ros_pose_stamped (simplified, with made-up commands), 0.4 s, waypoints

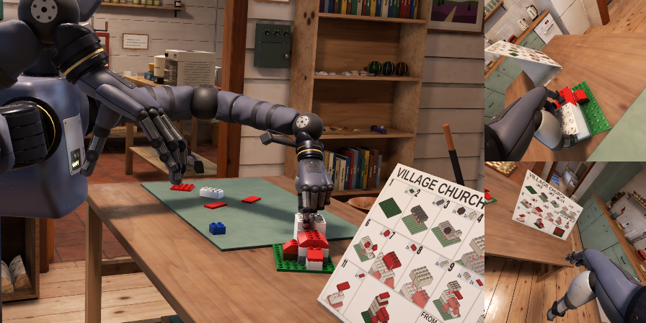R 331 -500 1109, 0 0 -100, 100 0 0, 96, tips 15 -12 123, 21 106 124, 4 106 125, -13 107 122, -28 104 102. L 615 118 882, -1 0 -100, -15 99 0, 39, tips 13 -9 124, 20 -80 125, 7 -45 63, -10 -43 56, -22 -42 51. Base. Camera 485 -1348 1295, -1 98 -19, 100 2 5
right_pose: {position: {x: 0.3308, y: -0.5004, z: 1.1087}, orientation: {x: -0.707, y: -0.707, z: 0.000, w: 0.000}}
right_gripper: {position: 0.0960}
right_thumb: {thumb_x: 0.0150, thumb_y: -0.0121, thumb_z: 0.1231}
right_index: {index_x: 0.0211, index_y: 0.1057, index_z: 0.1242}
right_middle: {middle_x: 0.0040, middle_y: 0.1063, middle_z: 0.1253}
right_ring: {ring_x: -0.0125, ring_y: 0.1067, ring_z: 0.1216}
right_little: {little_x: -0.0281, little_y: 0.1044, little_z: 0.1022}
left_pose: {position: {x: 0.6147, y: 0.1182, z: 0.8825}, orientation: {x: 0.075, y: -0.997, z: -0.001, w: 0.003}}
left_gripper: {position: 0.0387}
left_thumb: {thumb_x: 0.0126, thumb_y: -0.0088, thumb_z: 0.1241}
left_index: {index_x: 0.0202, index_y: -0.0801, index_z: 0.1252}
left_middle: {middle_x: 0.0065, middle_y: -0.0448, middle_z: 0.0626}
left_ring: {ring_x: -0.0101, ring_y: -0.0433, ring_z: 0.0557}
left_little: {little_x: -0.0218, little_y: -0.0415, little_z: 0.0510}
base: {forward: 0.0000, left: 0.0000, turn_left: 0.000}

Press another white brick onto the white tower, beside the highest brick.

right_pose: {position: {x: 0.3306, y: -0.5001, z: 1.1087}, orientation: {x: -0.707, y: -0.707, z: 0.000, w: 0.000}}
left_pose: {position: {x: 0.6146, y: 0.1183, z: 0.8828}, orientation: {x: 0.075, y: -0.997, z: -0.002, w: 0.003}}
left_gripper: {position: 0.0239}
left_thumb: {thumb_x: 0.0192, thumb_y: -0.0416, thumb_z: 0.1181}
left_index: {index_x: 0.0179, index_y: -0.0483, index_z: 0.1170}
left_middle: {middle_x: 0.0065, middle_y: -0.0443, middle_z: 0.0628}
left_ring: {ring_x: -0.0104, ring_y: -0.0428, ring_z: 0.0558}
left_little: {little_x: -0.0214, little_y: -0.0415, little_z: 0.0510}
base: {forward: 0.0002, left: 0.0000, turn_left: 0.000}
